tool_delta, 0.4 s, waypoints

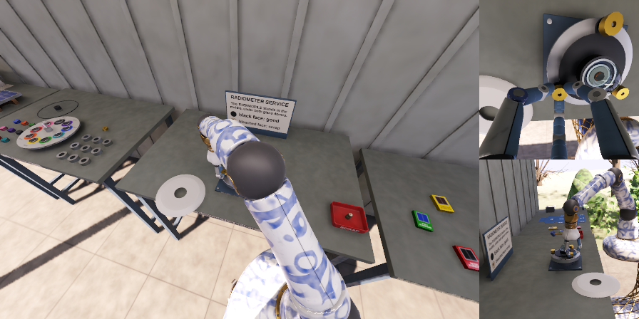R -69 585 456, 13 99 2, 74 -8 -66, 18, tips 0 -17 146, 14 9 147, -16 9 146. Base. Head 17 48. Camera 673, 0 74 67, 100 0 0

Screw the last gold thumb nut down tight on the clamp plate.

R499500499500500496485t500504498i492498496m506494496 B500500500 E499500
